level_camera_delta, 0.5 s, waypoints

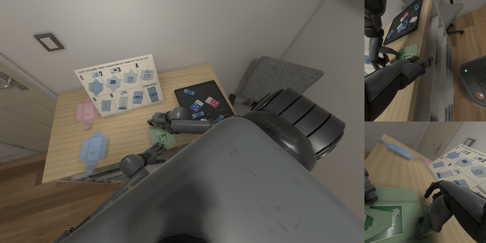R -154 746 348, -19 98 -2, -92 -18 35, 33, tips 17 12 111, 27 81 112, 6 44 75, -13 40 66. L -171 743 123, -21 97 -15, -53 -24 -81, 48, tips 71 -87 87, 34 -146 93, 6 -158 95, -22 -148 92. Base. Camera 1616, 0 89 45, 100 0 0

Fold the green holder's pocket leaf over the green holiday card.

R510494517500495487501t500500501i500500500m500501500r500500500 L500504500499500500498i500500501m500504506r500500501
